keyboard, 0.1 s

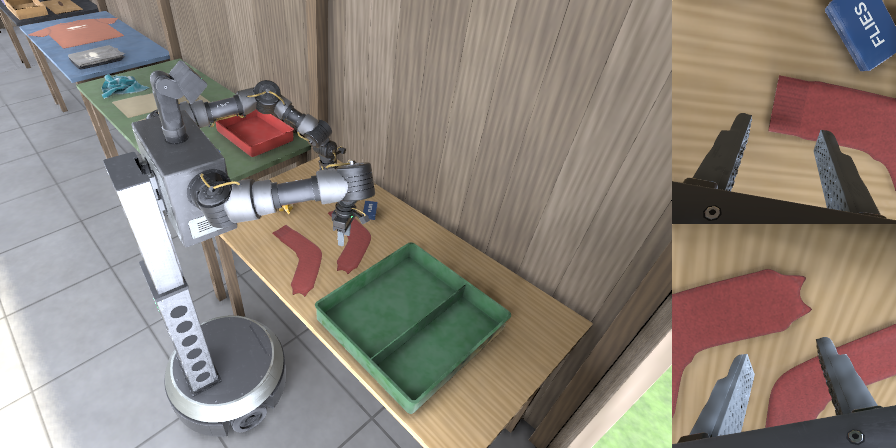R 40 1101 1179, 0 100 0, -40 0 -92, 50. L 6 1100 1507, 20 97 13, 55 0 -83, 51. Base. Camera 1252, 1 66 75, 100 -1 0

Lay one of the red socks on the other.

R> d2 f21 s1 L> d2 f21 s2
